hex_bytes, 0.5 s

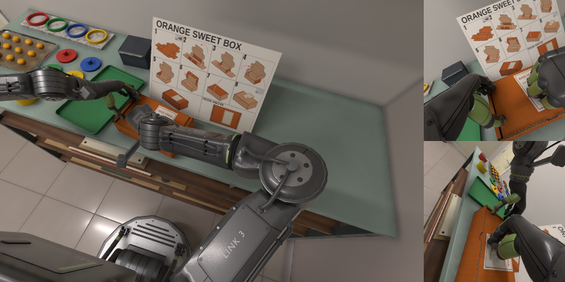R -176 567 335, 7 95 30, -74 -15 66, 0, tips 11 42 122, 22 46 124, 4 51 126, -12 51 122, -28 53 109. L -249 564 418, 34 94 -9, -44 8 -90, 64, tips 15 -7 124, 21 -86 126, 4 -87 125, -12 -87 122, -27 -84 111. Base. Camera 1510, 6 89 46, 100 -6 0

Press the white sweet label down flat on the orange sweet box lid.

5CB8C08A6800800800FFF80080080080080080080080080080081C7FA8058038007FC8027FF80080080052D7F27FB7F780080080080080080080080080080C80B803800800800
